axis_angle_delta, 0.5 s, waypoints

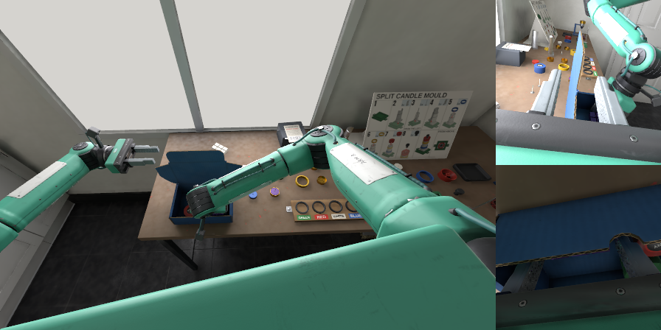R 467 46 25, 33 -6 -94, 17 99 0, 83. L 593 201 234, -19 -98 1, -98 19 0, 40. Base. Head -12 52. Camera 129 -14 709, 60 -13 -79, -21 -98 0

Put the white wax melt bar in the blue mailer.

right position: 0.4 -0.2 10.0; rotation: -0.03 -0.17 0.98 3.0
left position: 0.0 0.0 0.0
base: 0.0 0.0 0.0
head: 0.1 0.0
